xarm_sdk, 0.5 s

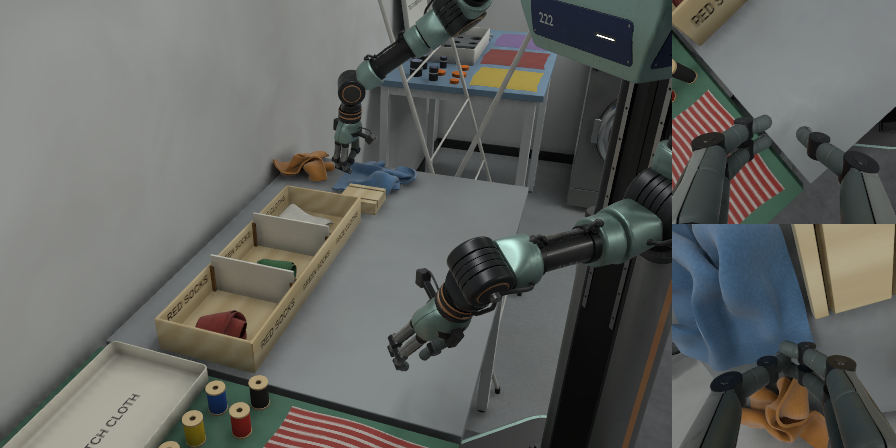R 232 -673 59, -1 -15 -99, 85 53 -8, 0, tips 0 -1 142, 12 3 145, -12 3 145. L 450 120 107, 15 -41 -90, -99 -3 -15, 25, tips 0 22 146, 12 -21 147, -12 -21 147. Base. Camera 854 810 800, -32 -81 -50, -93 38 -1
right.set_servo_cartesian([231.8, -672.8, 58.5, -175.2, 6.9, 122.4])
right.set_gripper_position(0)
right.move_thumb(0.0, -1.3, 142.3)
right.move_index(11.5, 3.3, 144.6)
right.move_middle(-11.5, 3.1, 145.0)
left.set_servo_cartesian([449.7, 119.5, 107.1, -170.6, -24.4, -92.1])
left.set_gripper_position(170)
left.move_thumb(0.0, 21.6, 145.6)
left.move_index(11.5, -20.7, 146.7)
left.move_middle(-11.5, -20.7, 146.7)
base.move(0.0, 0.0, 0.0)

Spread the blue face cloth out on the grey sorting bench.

right.set_servo_cartesian([220.7, -668.3, 91.7, -172.3, 13.5, 123.4])
right.set_gripper_position(4)
right.move_thumb(0.0, 4.8, 139.4)
right.move_index(11.5, -1.8, 142.4)
right.move_middle(-11.5, -3.4, 142.0)
left.set_servo_cartesian([450.0, 119.5, 107.1, -170.6, -24.5, -92.1])
left.set_gripper_position(171)
left.move_thumb(0.0, 21.1, 145.6)
left.move_index(11.5, -20.8, 146.6)
left.move_middle(-11.5, -20.9, 146.6)
base.move(0.1, 0.0, 0.0)
